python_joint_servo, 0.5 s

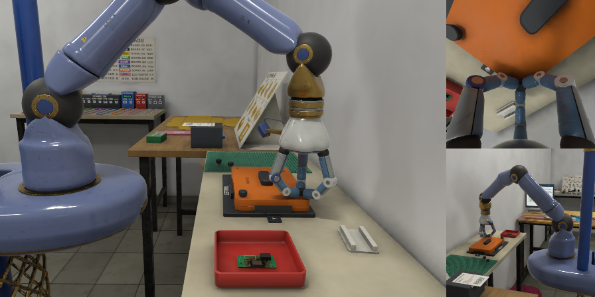R joints -10 37 -32 93 23 56 -44, 551 -108 832, 2 0 -100, 97 26 1, 9, tips 0 -12 131, 12 5 131, -11 6 131. Torso joints 425. Base. Camera 398 -673 1047, 1 98 -22, 100 -1 1
arm.servo_j([-0.171, 0.653, -0.552, 1.617, 0.401, 0.971, -0.775])
arm.gripper.move(0.009)
arm.move_thumb(0.000, -0.012, 0.131)
arm.move_index(0.012, 0.005, 0.131)
arm.move_middle(-0.011, 0.006, 0.131)
torso.move(0.425)
base.move(0.000, 0.000, 0.000)

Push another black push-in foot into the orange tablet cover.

arm.servo_j([-0.165, 0.667, -0.544, 1.620, 0.408, 0.957, -0.779])
arm.gripper.move(0.000)
arm.move_thumb(0.000, -0.003, 0.125)
arm.move_index(-0.001, -0.002, 0.122)
arm.move_middle(0.002, -0.002, 0.122)
